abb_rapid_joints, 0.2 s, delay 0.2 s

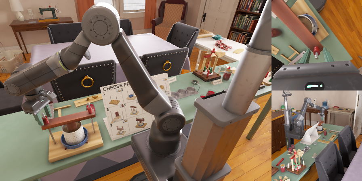R joints -69 40 75 0 65 17, 313 488 209, 0 0 -100, -79 61 0, 44. Torso joints 466. Base. Camera -339 343 731, 75 -35 -56, -42 -91 1
MoveAbsJ [-69.3,39.8,74.8,0.2,65.2,16.7], vmax, fine, tool0;
g_MoveTo 44.0;
Set_torso [465.9];
Set_base [0.0,0.0,0.0];

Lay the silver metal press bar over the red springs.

MoveAbsJ [-69.0,36.8,71.0,0.2,72.0,16.5], vmax, fine, tool0;
Set_base [-0.1,-0.1,0.0];
